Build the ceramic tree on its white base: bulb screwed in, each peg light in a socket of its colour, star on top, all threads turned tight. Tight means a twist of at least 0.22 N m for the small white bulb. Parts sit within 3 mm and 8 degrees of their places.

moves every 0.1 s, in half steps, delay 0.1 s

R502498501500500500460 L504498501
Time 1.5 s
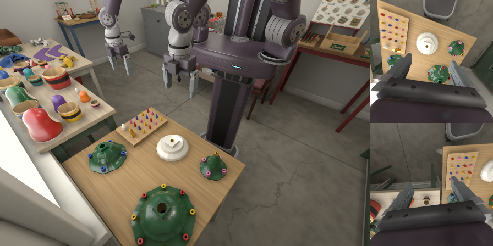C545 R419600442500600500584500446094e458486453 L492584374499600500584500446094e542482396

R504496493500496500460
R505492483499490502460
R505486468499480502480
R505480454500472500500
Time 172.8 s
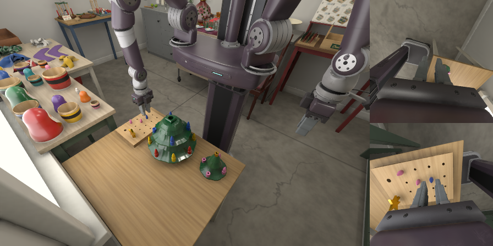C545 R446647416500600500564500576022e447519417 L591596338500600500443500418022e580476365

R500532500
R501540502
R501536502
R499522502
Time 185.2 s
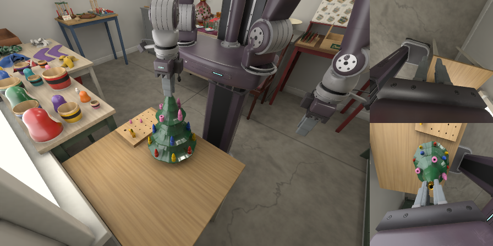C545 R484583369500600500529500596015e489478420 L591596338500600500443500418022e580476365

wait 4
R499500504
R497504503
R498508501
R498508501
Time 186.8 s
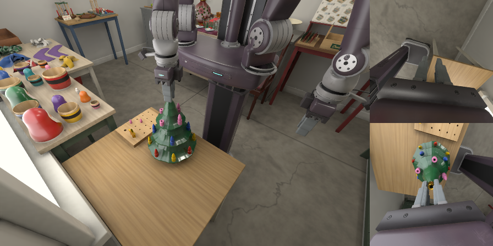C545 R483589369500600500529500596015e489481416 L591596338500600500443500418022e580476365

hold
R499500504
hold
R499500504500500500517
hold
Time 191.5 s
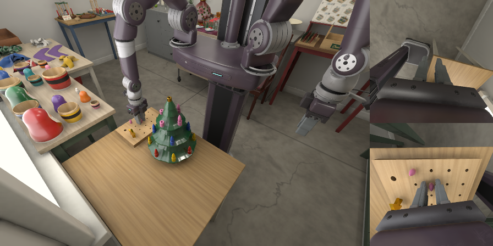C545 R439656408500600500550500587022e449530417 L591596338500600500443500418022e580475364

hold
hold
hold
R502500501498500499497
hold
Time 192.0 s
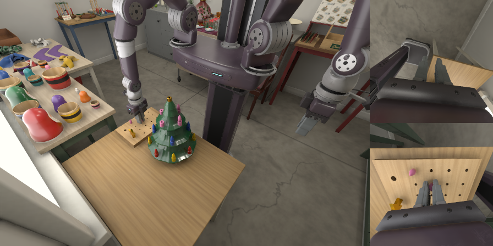C545 R439656408500600500550500587012e449530417 L591596338500600500443500418022e580475364

R499498502500500500500
hold
hold
R501480502
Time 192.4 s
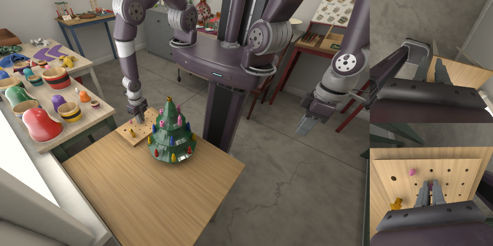C545 R439655408500600500550500586012e449529417 L591596338500600500443500418022e580475364

R504458499
R515436490500502500500
R527420479500504500500
R539416467500504500500
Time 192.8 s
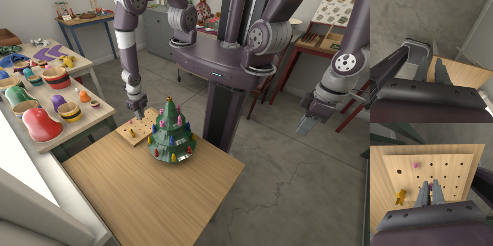C545 R441645406500600500551500586012e452522418 L591596338500600500443500418022e580475364

R547420460501506498500
R553424455501506498500
R555424454501506498500
R555424454501508498500
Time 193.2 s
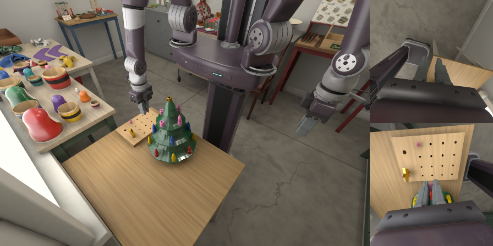C545 R452626396499600500555501584012e467503417 L591596338500600500443500418022e580475364

R555426454499508498500
R555426454499508498500
R555426454501506498500
R553428453501506498500
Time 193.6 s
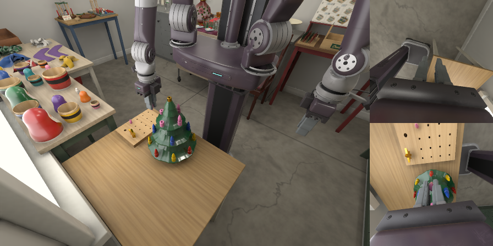C545 R463612387499600500559501581012e475495418 L591596338500600500443500418022e580475364

R551434454501508498500
R542456464
R530480475499504498500
R515494486
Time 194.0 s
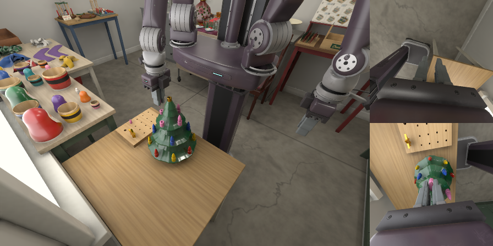C545 R472601378499600500562501578012e484488420 L591596338500600500443500418022e580475364

hold
hold
hold
hold
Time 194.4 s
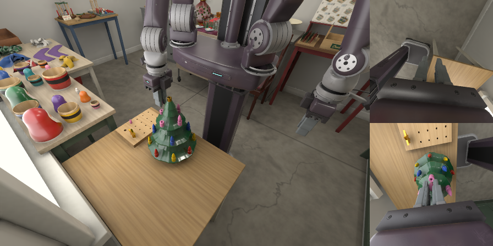C545 R474600377500600500563501578012e484488419 L591596338500600500443500418022e580475364

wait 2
R499502504
R499506504
R499510504
R499510502
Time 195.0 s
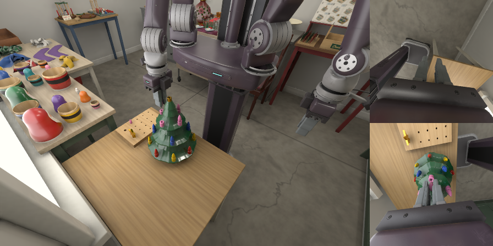C545 R474601377500600500563501578012e484489418 L591596338500600500443500418022e580475364

R499510502
R499510502
R499510502
R499510502
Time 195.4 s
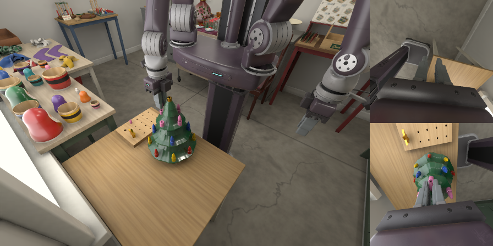C545 R474604377500600500563501578012e484490417 L591596338500600500443500418022e580475364

R499510504
R499510504
R499510502
R499508502500500500510
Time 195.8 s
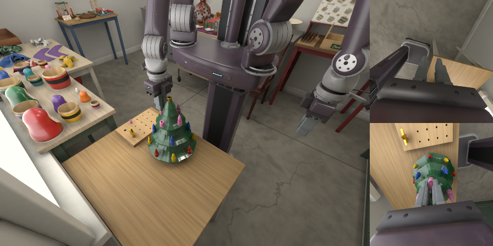C545 R474607377500600500563500578012e483492416 L591596338500600500443500418022e580475364

R499504502
hold
hold
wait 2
R499478502
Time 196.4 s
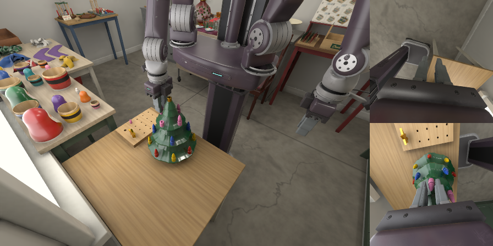C545 R474607377500600500563500578022e483492415 L591596338500600500443500418022e580475364

R496462505500498500500
R476476518500486500500
R454504530501472498500
R441530537500464500500
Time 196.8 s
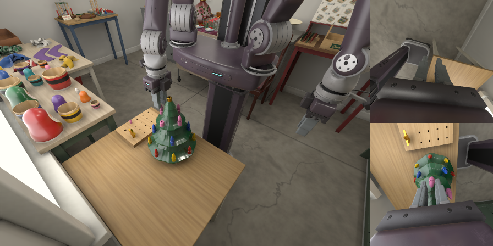C545 R470603379500600500557500582022e481489419 L592596338500600500443500418022e580475364

R439546538500462500500
R437554538499462502500
R436558540499462502500
R438558540501462502500
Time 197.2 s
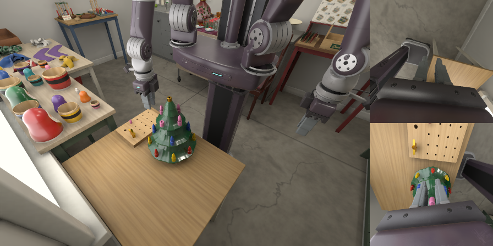C545 R457613387501600500532500595022e471496417 L591596338500600500443500417022e580475364

R438558540501462502500
R438558540499462502500
R436560540499462502500
R436560540499462502500e449554510 Le501500498
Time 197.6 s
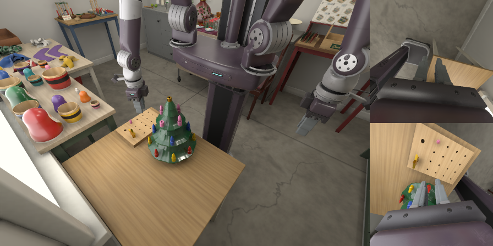C545 R444626395501600500505500600022e459506417 L591596338500600500443500418022e581475364

R438558540499462502500
R440560541499462502500
R441562537499464502500
R454554528499474502500
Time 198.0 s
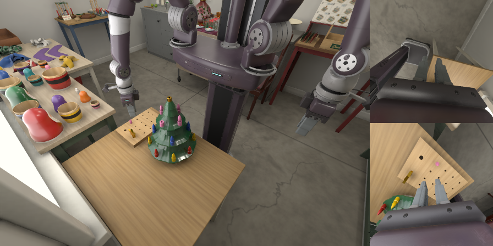C545 R431639403501600500476500597022e448518420 L591596338500600500443500418022e581475364

R472542519499482504500
R487522509
R497506503
hold
